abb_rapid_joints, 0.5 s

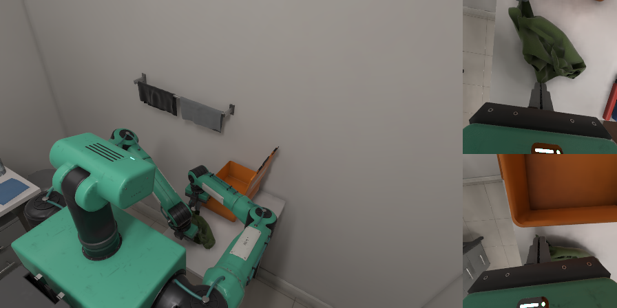R joints 76 1 -93 72 77 -83 67, 591 111 54, 1 0 -100, 11 -99 0, 2. L joints 88 23 -115 124 -121 75 -70, 427 48 56, 23 0 -97, 1 -100 0, 2. Torso joints 653. Base. Camera -135 -372 1063, 72 34 -61, 49 -86 10
T_ROB_R: MoveAbsJ [76.1,0.6,-93.1,72.4,77.1,-82.6,66.6], vmax, fine, tool0;
T_ROB_R: g_MoveTo 1.9;
T_ROB_L: MoveAbsJ [87.7,22.5,-114.6,124.2,-120.6,74.7,-70.1], vmax, fine, tool0;
T_ROB_L: g_MoveTo 1.6;
Set_torso [652.9];
Set_base [0.0,0.0,0.0];

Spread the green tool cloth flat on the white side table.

T_ROB_R: g_MoveTo 2.9;
T_ROB_L: MoveAbsJ [87.5,23.0,-114.9,126.2,-121.5,75.5,-68.6], vmax, fine, tool0;
T_ROB_L: g_MoveTo 2.7;
Set_base [0.0,-0.2,0.0];
